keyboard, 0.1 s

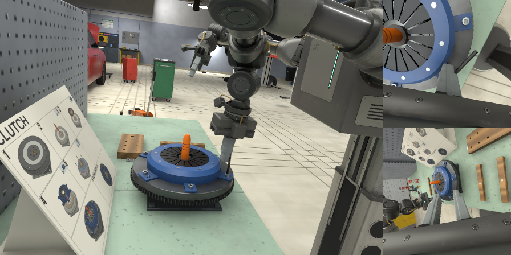R 15 88 1064, -25 58 -77, -15 77 63, 24. L 125 278 675, -8 99 7, 96 6 27, 0. Base. Camera 406, 3 29 96, 99 -12 0

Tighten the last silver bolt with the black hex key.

L> d11 s16 k1 e1 l3
